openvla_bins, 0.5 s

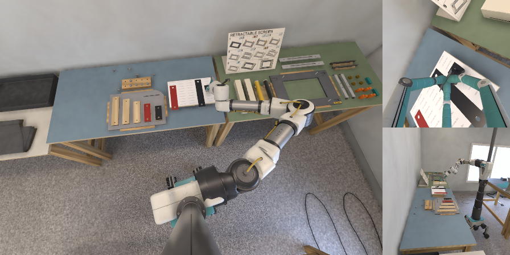R 134 -293 1137, -8 -37 93, 9 92 37, 0, tips 0 -4 199, 4 4 199, -3 3 198. Base. Camera 1136, 0 -36 -93

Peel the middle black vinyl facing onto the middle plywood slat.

118 90 99 109 130 127 42 128 128 128 128 128 128 128 128 128 128 128 128
